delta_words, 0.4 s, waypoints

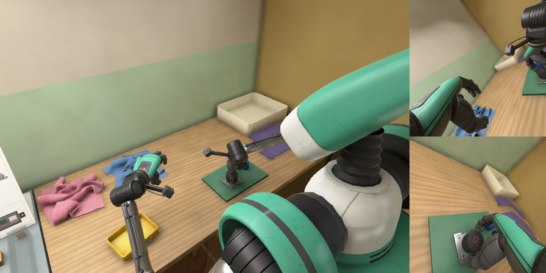R 102 679 742, 2 100 0, 17 -1 99, 65, tips 15 7 124, 24 86 125, 7 87 125, -10 40 66, -22 39 59. L -162 560 630, 9 82 57, -13 58 -81, 53, tips 15 -13 124, 23 -81 125, 6 -81 126, -10 -40 66, -22 -39 59. Base. Camera 1530, -1 55 83, 100 2 0

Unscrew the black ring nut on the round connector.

R down 2 tipaway 0 close 13t500506500i500492500m500492500r500500500l500500500 L down 1 tipaway 0 open 1t500500500i500500500m500500499r500500499l500500500
